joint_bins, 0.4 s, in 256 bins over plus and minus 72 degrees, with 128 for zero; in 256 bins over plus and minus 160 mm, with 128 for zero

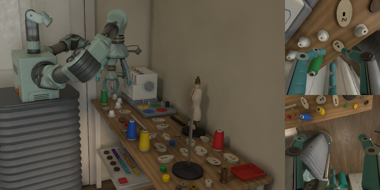R joints 166 74 -125 115 -124 158 -66, 283 -413 397, 0 1 -100, -75 -66 -1, 142, tips 0 -82 147, 71 41 147, -71 41 147. L joints 107 37 -122 87 -99 83 -89, 551 256 126, -1 0 -100, -31 -95 0, 46, tips 0 35 145, 26 -15 145, -25 -15 145. Torso joints 313. Base. Camera -228 -1513 696, 48 83 -29, 87 -49 3

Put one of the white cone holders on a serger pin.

129 128 127 128 127 129 127 255 128 128 128 128 128 128 128 128 128 116 120 129 105 131 124 112 107 128 128 128 128 128 128 128 128 128 128 128 128 128
